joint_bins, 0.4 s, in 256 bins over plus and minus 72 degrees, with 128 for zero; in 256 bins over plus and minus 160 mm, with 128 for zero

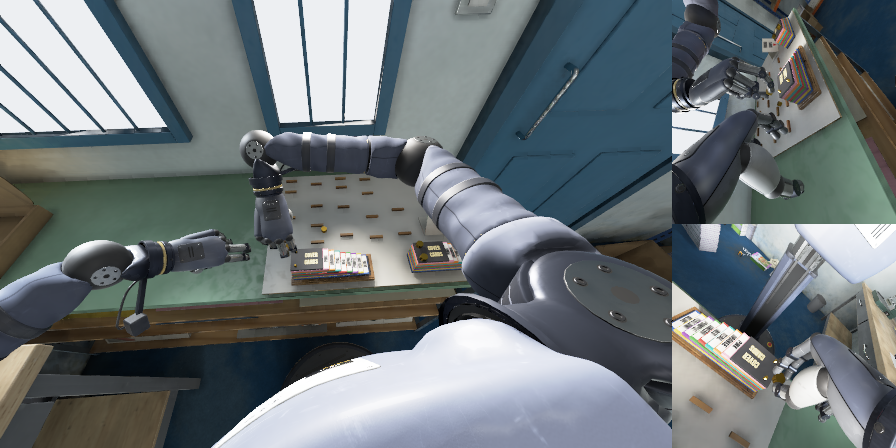R joints 73 19 -80 88 111 -100 -97, 409 -28 128, 0 0 -100, -98 20 0, 9, tips 15 34 124, 24 57 126, 6 57 125, -10 42 56, -22 42 50. L joints 60 61 -77 124 81 -40 -46, 437 120 109, 38 -11 -92, 10 99 -8, 72, tips 15 -3 124, 24 -90 125, 6 -90 126, -10 -40 66, -21 -39 60. Torso joints 696. Base. Head -23 55. Camera 117 -27 597, 53 -22 -82, -39 -92 0

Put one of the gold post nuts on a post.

128 127 128 128 128 128 128 0 128 128 128 128 128 128 128 128 128 128 128 128 128 128 128 128 128 128 128 128 128 128 190 128 128 128 128 128 128 128 128 128 128 128 128 128 128 128 128 128 128 128 128 128
